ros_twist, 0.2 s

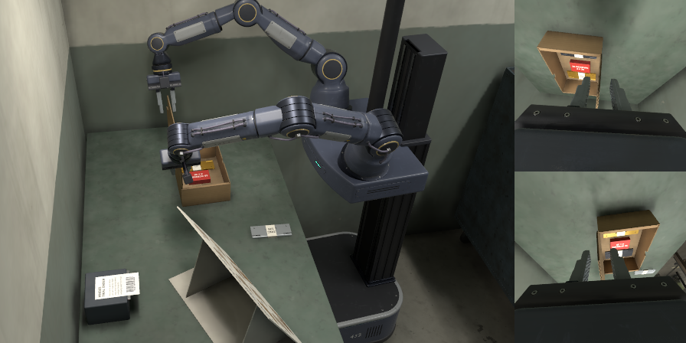R 617 -266 193, -2 41 -91, -100 6 4, 32. L 635 71 192, -6 -49 -87, 100 -5 -4, 32. Base. Camera 841 1441 1307, -24 -74 -63, -96 28 4

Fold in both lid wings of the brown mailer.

right_twist: {linear: {x: 0.000, y: -0.003, z: -0.001}, angular: {x: 0.01, y: 0.01, z: 0.00}}
right_gripper: {position: 0.000}
left_twist: {linear: {x: 0.002, y: 0.001, z: 0.000}, angular: {x: 0.00, y: 0.00, z: 0.00}}
left_gripper: {position: 0.000}
cmd_vel: {linear: {x: 0.000, y: 0.000}, angular: {z: 0.00}}
